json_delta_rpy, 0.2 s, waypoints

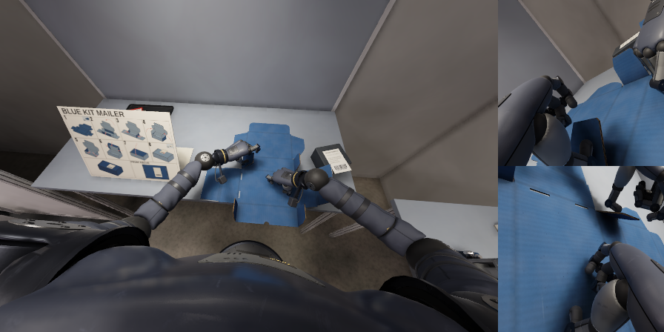R 425 -66 0, 1 0 -100, 50 87 0, 31, tips 16 15 107, 16 78 107, 6 43 75, -10 40 66, -21 40 60. L 535 60 54, 37 -51 -78, -46 63 -63, 30, tips 16 -16 107, 16 -79 107, 6 -43 74, -10 -40 66, -21 -39 60. Base. Camera 116 11 670, 51 8 -86, 16 -99 0

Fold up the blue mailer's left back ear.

{"right": {"position": {"x": -1.0, "y": -0.9, "z": -5.8}, "rotation": {"roll": 0.0, "pitch": 0.3, "yaw": 0.1}, "grip": 0.33, "thumb": {"thumb_x": 0.7, "thumb_y": -0.9, "thumb_z": 1.0}, "index": {"index_x": -0.3, "index_y": 0.5, "index_z": 0.9}, "middle": {"middle_x": 0.0, "middle_y": 0.0, "middle_z": -0.8}, "ring": {"ring_x": -0.1, "ring_y": -0.7, "ring_z": 0.2}, "little": {"little_x": 0.2, "little_y": 0.0, "little_z": 0.1}}, "left": {"position": {"x": 1.7, "y": -10.8, "z": -12.7}, "rotation": {"roll": -3.6, "pitch": -2.7, "yaw": 0.1}, "thumb": {"thumb_x": 0.4, "thumb_y": -0.3, "thumb_z": -0.4}, "index": {"index_x": 0.0, "index_y": -0.1, "index_z": 0.0}, "middle": {"middle_x": 0.0, "middle_y": -0.1, "middle_z": -0.5}, "ring": {"ring_x": -0.1, "ring_y": -0.1, "ring_z": -0.1}, "little": {"little_x": 0.4, "little_y": 0.1, "little_z": 0.2}}}
